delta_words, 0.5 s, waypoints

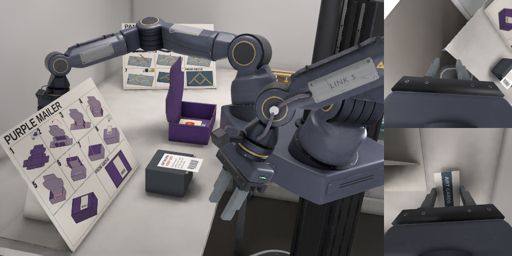R -392 612 1226, -4 98 -17, -98 -1 18, 57. L 76 483 698, -36 93 -3, -41 -13 90, 41. Base. Camera 677, 2 42 91, 100 -4 0

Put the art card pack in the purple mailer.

R right 25 up 52 away 60 cw 32 close 6 L right 0 B500500500
